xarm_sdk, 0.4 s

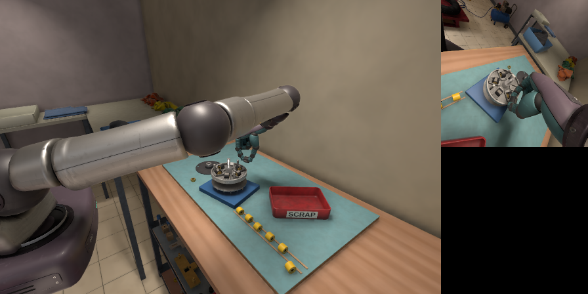R 620 146 152, -1 0 -100, -63 78 0, 3, tips 15 34 124, 15 61 125, 7 44 65, -10 41 58, -21 40 52. Base. Camera 273 -457 502, 35 84 -41, 92 -40 -3
arm.set_servo_cartesian([619.9, 145.7, 151.8, 179.8, -0.3, -141.1])
arm.set_gripper_position(28)
arm.move_thumb(14.9, 34.2, 124.0)
arm.move_index(15.4, 60.9, 125.3)
arm.move_middle(6.7, 43.7, 65.3)
arm.move_ring(-9.5, 40.9, 57.7)
arm.move_little(-21.2, 40.1, 52.2)
base.move(0.0, 0.0, 0.0)

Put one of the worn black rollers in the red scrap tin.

arm.set_servo_cartesian([663.7, 62.7, 112.6, 179.9, 0.0, -161.4])
arm.set_gripper_position(0)
arm.move_thumb(16.1, 48.4, 119.4)
arm.move_index(17.4, 47.0, 120.3)
arm.move_middle(6.7, 44.7, 62.4)
arm.move_ring(-10.1, 43.5, 55.5)
arm.move_little(-21.5, 41.8, 50.3)
base.move(0.2, 0.0, 0.0)
